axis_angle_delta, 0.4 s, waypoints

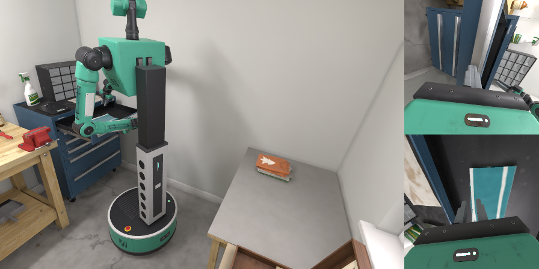R 634 -62 1009, 37 11 -92, -88 -27 -38, 22. L 317 23 917, 84 26 -47, 45 14 88, 0. Base. Camera -1133 772 1740, 54 -70 -47, -75 -65 10

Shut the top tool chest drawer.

right position: 0.0 0.0 0.0
left position: 3.4 1.0 -0.1; rotation: 0.31 -0.95 0.02 0.9
base: 0.0 0.0 0.0
